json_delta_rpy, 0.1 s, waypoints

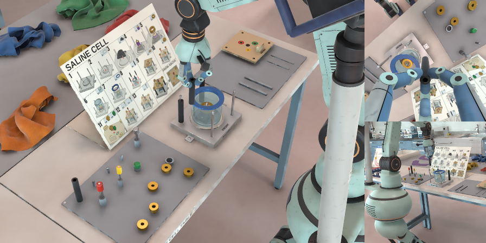R 417 24 238, 1 0 -100, 90 43 1, 12, tips 0 -14 146, 11 6 146, -12 7 146. Base. Camera -181 870 1100, 43 -57 -70, -80 -60 -1

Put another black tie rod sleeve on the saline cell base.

{"arm": {"position": {"x": -26.1, "y": -75.6, "z": 5.4}, "rotation": {"roll": -0.5, "pitch": 0.2, "yaw": 5.7}, "grip": 0.00, "thumb": {"thumb_x": 0.0, "thumb_y": 11.2, "thumb_z": -5.6}, "index": {"index_x": -16.6, "index_y": -7.6, "index_z": -9.4}, "middle": {"middle_x": 16.2, "middle_y": -9.2, "middle_z": -9.7}}, "base": {"forward": 0.2, "left": -0.2, "turn_left": 0.0}}
